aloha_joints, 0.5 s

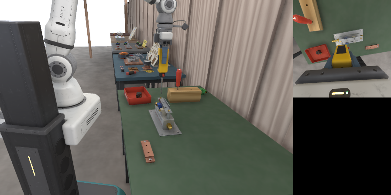R joints 71 9 111 -1 61 6, 198 -415 1137, -2 0 -100, -97 -23 2, 42. Torso joints 552. Base. Camera -617 -439 1310, 91 11 -41, 12 -99 2
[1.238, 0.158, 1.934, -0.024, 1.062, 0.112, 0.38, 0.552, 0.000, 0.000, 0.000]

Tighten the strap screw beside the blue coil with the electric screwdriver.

[1.223, 0.178, 1.961, -0.024, 1.015, 0.131, 0.29, 0.552, 0.000, 0.000, 0.000]
